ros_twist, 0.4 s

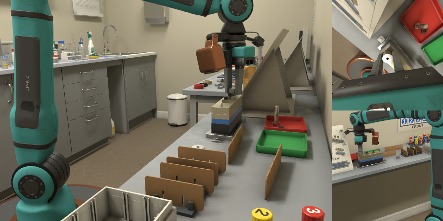R 477 432 99, 0 0 -100, 99 -11 0, 26. Camera 952 -252 244, -73 64 -24, 67 74 -4

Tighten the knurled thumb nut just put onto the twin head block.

twist: {linear: {x: 0.000, y: 0.001, z: 0.001}, angular: {x: 0.00, y: 0.01, z: 1.99}}
gripper: {position: 0.041}
